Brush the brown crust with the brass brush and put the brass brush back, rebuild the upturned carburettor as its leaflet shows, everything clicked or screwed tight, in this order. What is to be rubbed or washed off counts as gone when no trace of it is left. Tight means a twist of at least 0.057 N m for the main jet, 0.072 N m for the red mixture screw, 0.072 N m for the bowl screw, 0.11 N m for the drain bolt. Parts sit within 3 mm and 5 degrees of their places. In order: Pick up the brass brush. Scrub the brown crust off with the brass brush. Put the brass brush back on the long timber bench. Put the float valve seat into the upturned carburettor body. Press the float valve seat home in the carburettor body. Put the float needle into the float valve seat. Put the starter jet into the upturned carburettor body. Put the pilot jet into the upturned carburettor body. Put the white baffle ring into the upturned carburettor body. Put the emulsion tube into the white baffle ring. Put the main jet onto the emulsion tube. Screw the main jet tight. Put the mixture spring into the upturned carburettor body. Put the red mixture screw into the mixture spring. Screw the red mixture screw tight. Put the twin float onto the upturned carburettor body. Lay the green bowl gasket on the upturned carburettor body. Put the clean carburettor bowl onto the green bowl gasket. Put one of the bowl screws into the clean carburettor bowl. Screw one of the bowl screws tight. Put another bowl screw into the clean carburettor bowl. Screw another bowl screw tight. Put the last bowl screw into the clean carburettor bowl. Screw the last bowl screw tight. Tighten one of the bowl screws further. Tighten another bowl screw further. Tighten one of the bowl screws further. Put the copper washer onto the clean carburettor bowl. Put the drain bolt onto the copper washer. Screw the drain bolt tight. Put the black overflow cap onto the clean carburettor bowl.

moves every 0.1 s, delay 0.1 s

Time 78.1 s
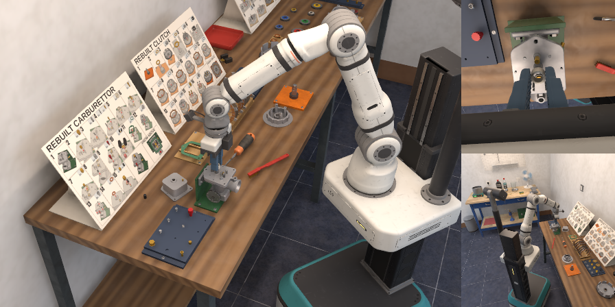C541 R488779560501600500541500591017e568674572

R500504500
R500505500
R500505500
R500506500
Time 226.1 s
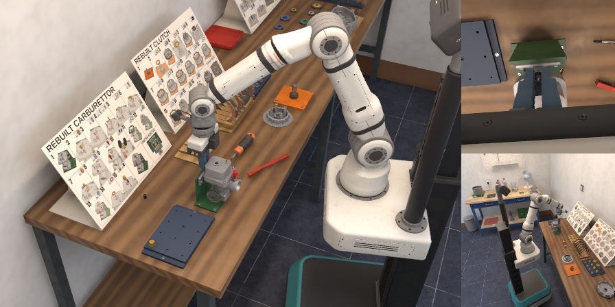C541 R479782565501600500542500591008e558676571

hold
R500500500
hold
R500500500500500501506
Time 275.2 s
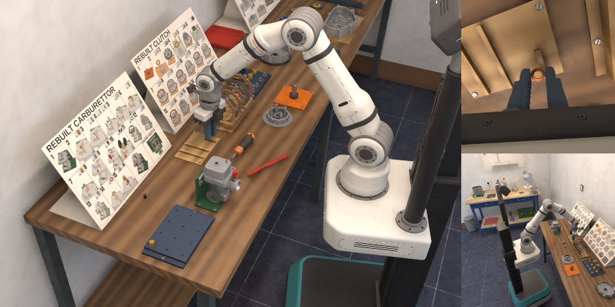C541 R481804626500600501561500579017e547686598

R504470459500496500500
R505472457499496499500
R505473456499496499500
R505474456499497500500
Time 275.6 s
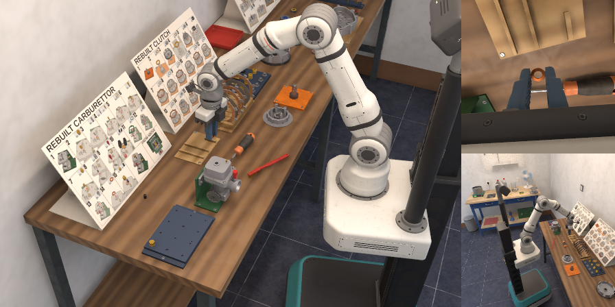C541 R483792610500600501556499583017e555679588

R505475455500497500500
R505476455500497500500
R504477454499496500500
R505478454499496500500
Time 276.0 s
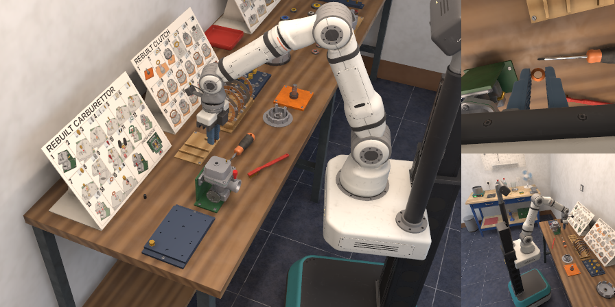C541 R485781591500600501552499585017e564674580

R505479454499496500500
R505482454499496500500
R504486458500496499500
R503491465500496499500
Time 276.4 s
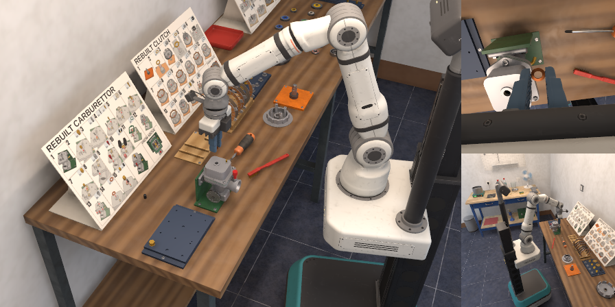C541 R487773572500600501547500588017e570671574

R502498476499496500500
R501503485499496500500
hold
R500501498
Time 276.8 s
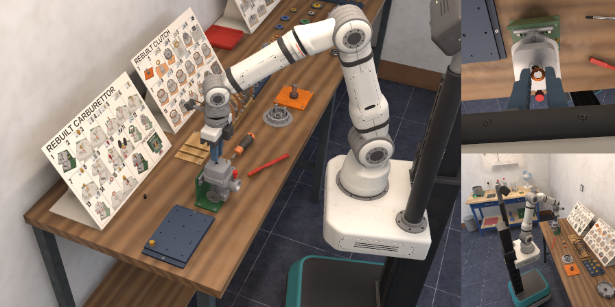C541 R489771561500600501542499591017e571671571

hold
hold
hold
R500503500
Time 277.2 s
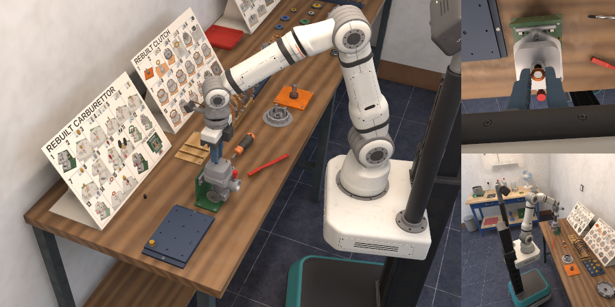C541 R489771560500600500541499591017e571671571

R500505500
R500506500
R500506500
R500507500
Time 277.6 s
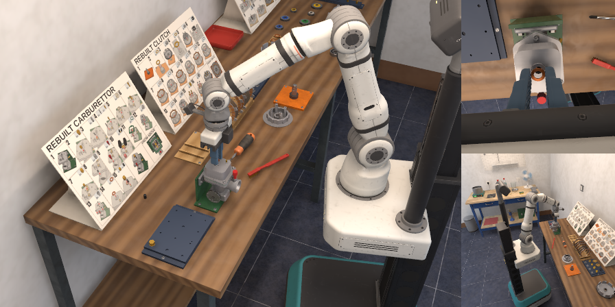C541 R488773560501600500541499591017e570671571

R500506500500500501500
R500504500
hold
hold
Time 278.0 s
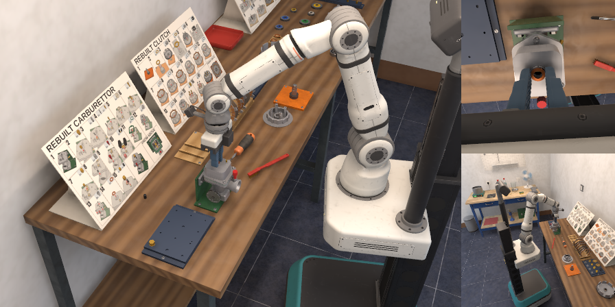C541 R489775560500600500541500591017e570672570

hold
R500500500500500500510
R500500500500500500508
hold
hold
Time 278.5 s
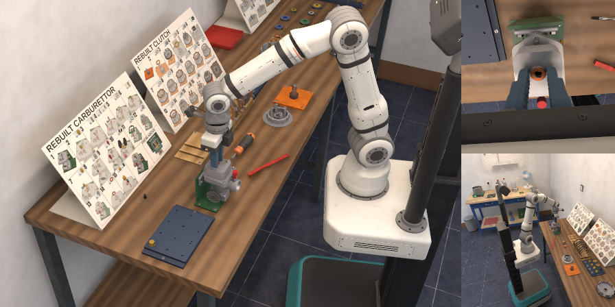C541 R488775560500600500541500591026e570672570

hold
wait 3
R500495500
R499491499500499500497
R493490493500495500500
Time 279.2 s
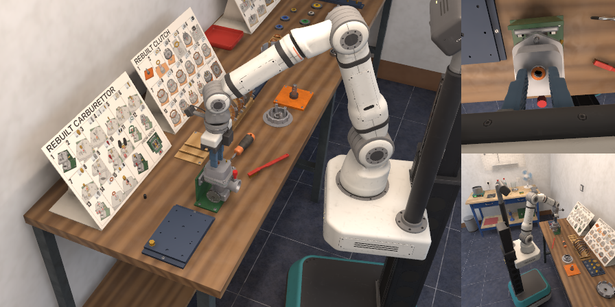C541 R488774560500600500541500591025e570672570

R485492484500490500500
R474500472500488499500
R467508464500489499500
R463515461500490500500
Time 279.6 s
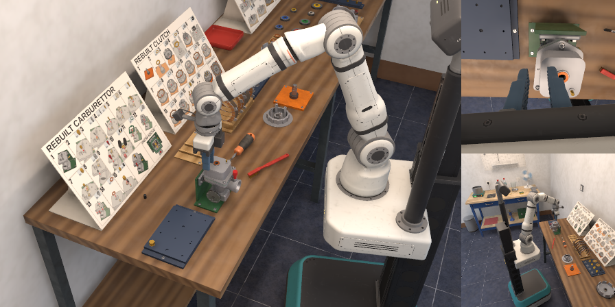C541 R481773552500600500529499596022e565673568

R463517461499491500500
R464519461499492500500
R464521461499492501500
R465524462500492501500
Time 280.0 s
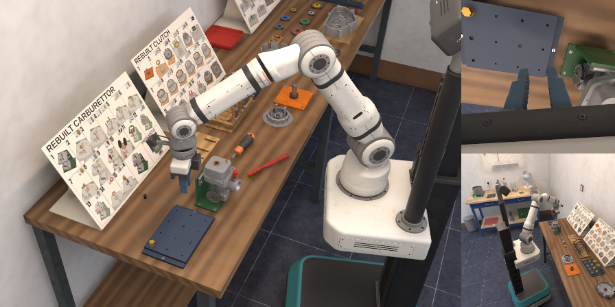C541 R465780535501600500516500599022e549683560

R465525463500492501500
R466528464499491500500
R468529466499491500500
R473530472499491500500
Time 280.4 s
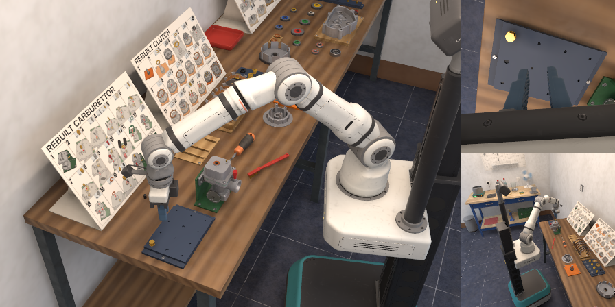C541 R451791520501600500503500600022e534697551

R480528478500491501500
R488522487500493501500
R495515495499495501500
R498507499
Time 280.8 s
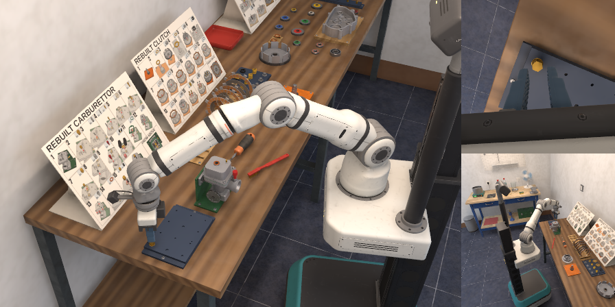C541 R444802512501600500492500600022e524710544

hold
R500500500500500500500
hold
hold
R500499500
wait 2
R500505500
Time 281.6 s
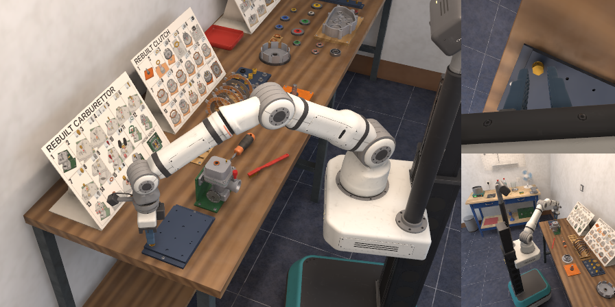C541 R443803512501600500491501600022e524711544

R501509500500499500500
R501511500
R500509500
R500505500
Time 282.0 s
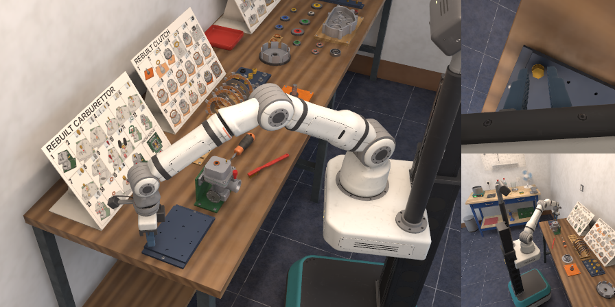C541 R444806512501600500490501599022e523712544

hold
hold
R500500500500500500478
R500500500
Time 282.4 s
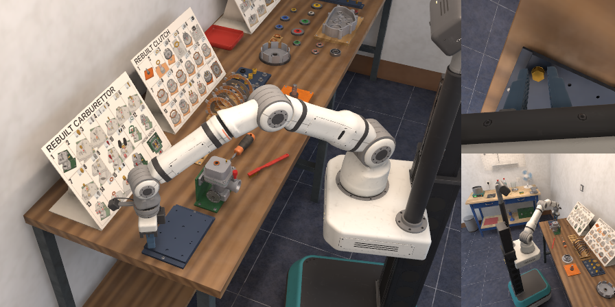C541 R444807512501600500490501599022e523712544

hold
hold
hold
hold
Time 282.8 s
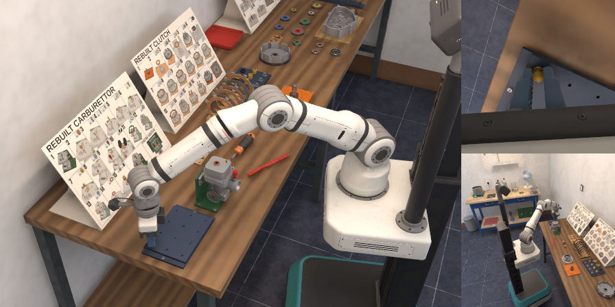C541 R444807512501600500490501599013e523713544

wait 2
R500494500
R501488501
R506481505500498500500
R512476512500495500500
R520471521500494500500
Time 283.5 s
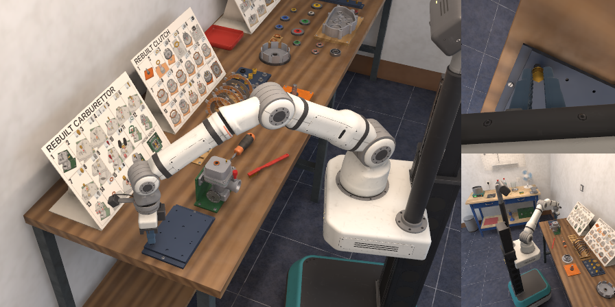C541 R444803512501600500489501599013e524710544

R527468529500494500500
R531468533501495500500
R532469535501495500500
R533472536501496499500
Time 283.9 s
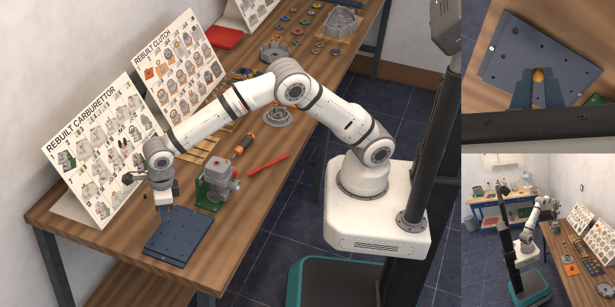C541 R454790523500600499481501598013e535695552

R534473536500496499500
R534474537500496500500
R534474537500495500500
R535476537501495499500
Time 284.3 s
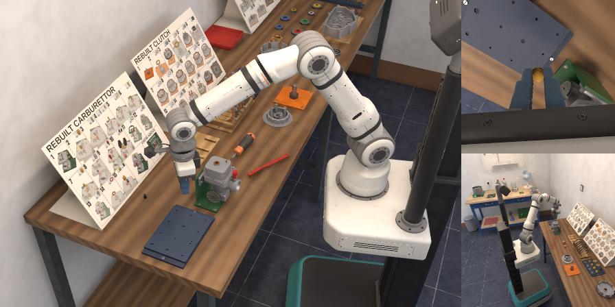C541 R468779539500600499475501597013e550682561

R535479537501495499500
R532484535501495499500
R528489530500495500500
R519496521500495500500
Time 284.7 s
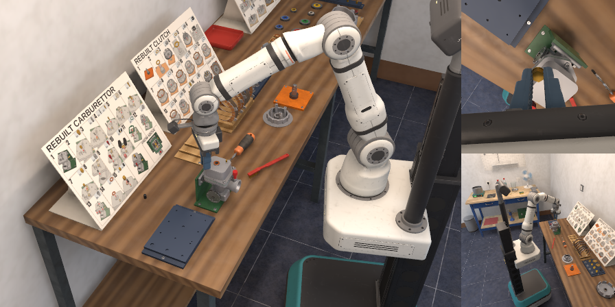C541 R482770554500600500467500595013e566673568

R512502513501495500500
R505503506
hold
R500500500
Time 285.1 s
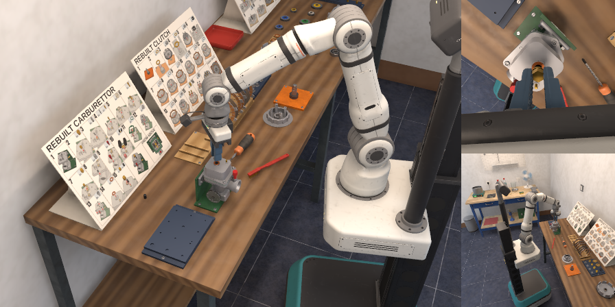C541 R488770560500600500461500592013e572671571

hold
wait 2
R500500500
R500501500
R500503500
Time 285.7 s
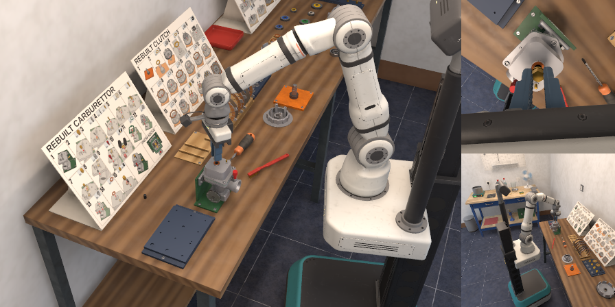C541 R488770560500600500461500592013e572671571

R500505500
R500506500
R500505500
R501504500
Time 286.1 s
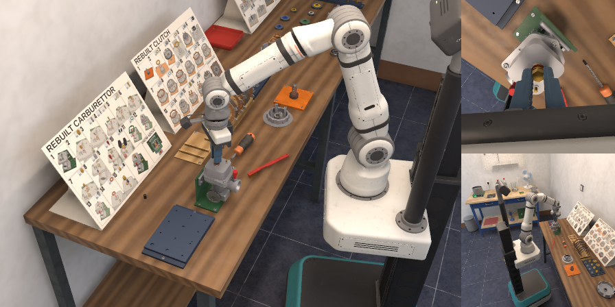C541 R488772560500600500461500592013e571671571

hold
hold
R500501500499521500500
R500501500499542500500
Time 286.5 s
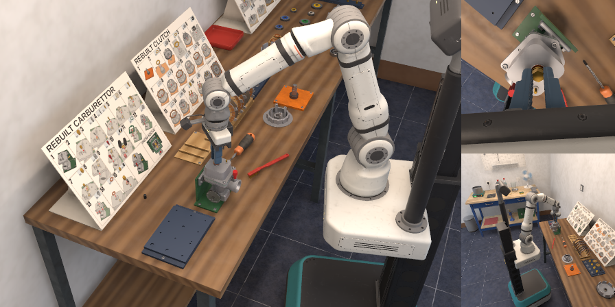C541 R488773560500600500464500593013e570671571

R500501500500551500500
R500501500500552500500
R500501499499552500500
R500501499499552500500
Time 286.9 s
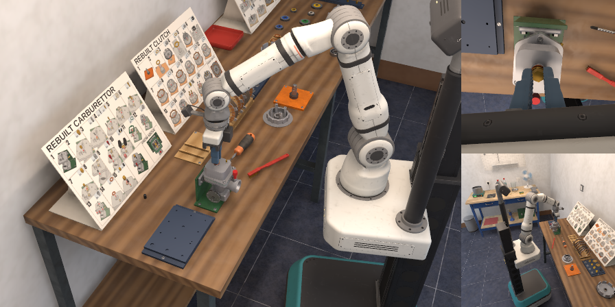C541 R488773560500600500535500594013e570671571

R500501499499553500500
R500501499499553500500
R500501499499552500500
R500501499499552500500
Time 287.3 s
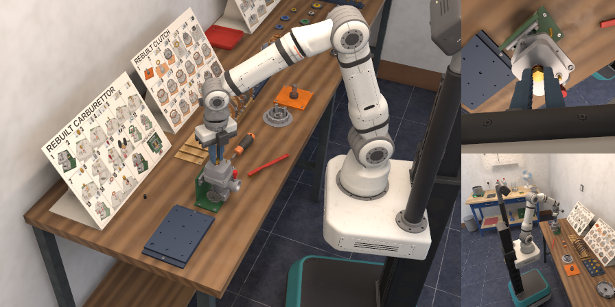C541 R488773561500600500590499544013e570671571

R500501499499553501500
R500501499500553501500
R500501499500552500500
R500501499499552500500
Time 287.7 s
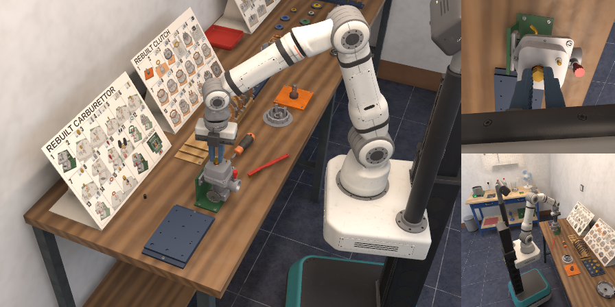C541 R488773561500600501595500470013e570671571

R500501499499553500500
R500501499499549500500
R500501499500531500500
R499501499500512500510
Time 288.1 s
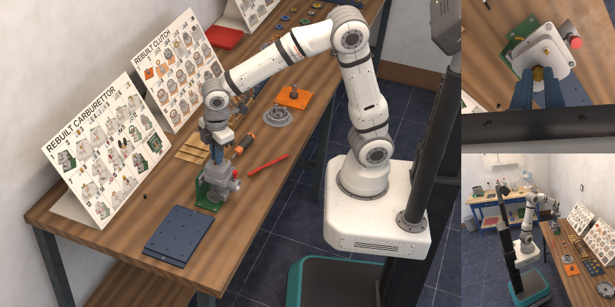C541 R488773560501600500554500416013e570671571

R499501499500503500509
hold
R500500500
R501499501500496500500
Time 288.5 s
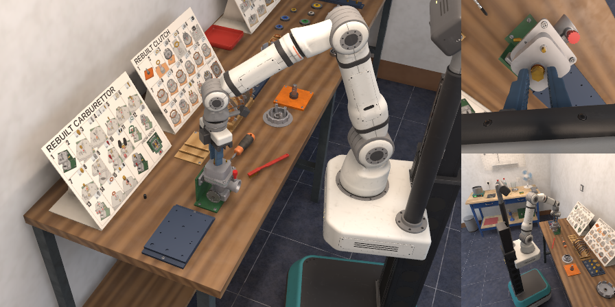C541 R488773560501600500549500413022e570672571

R501499500500477500500
R500500500500457500500
R500500500500447500500
R500500500500445500500
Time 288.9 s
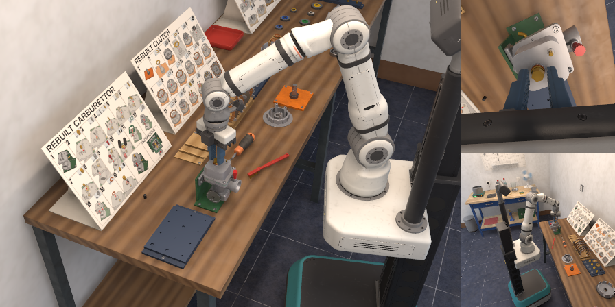C541 R488773560500600500580500440022e570671571

R500500500500445500500
R500500500500445500500
R500500500500445500500
R500499500500445500500
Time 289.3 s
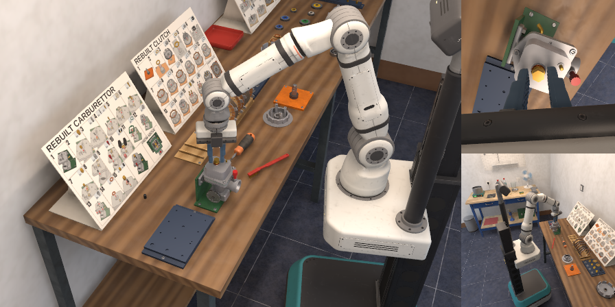C541 R488773560500600500599500516022e570671571

R500499500500445500500
R500500500500444500500
R500500500501444500500
R500500500501445500500
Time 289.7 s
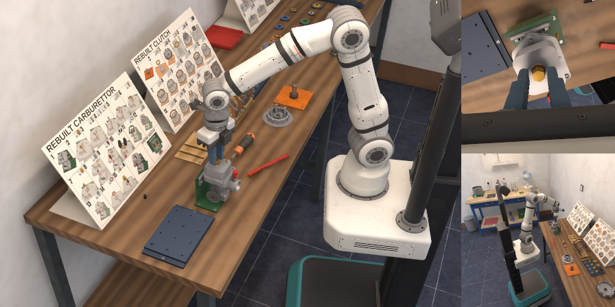C541 R488773560500600500556500583022e570671571

R500500500500445500500
R500500500500445500500
R500500500501445500500
R500500500501445500500
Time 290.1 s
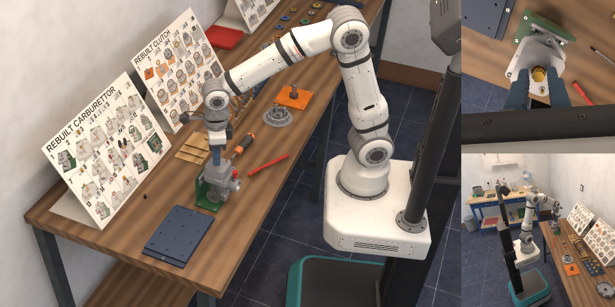C541 R488773560500600500480500598022e570671571

R500500500500445500500
R500500500500444500500
R501499500501444500500
R501499500501445500500
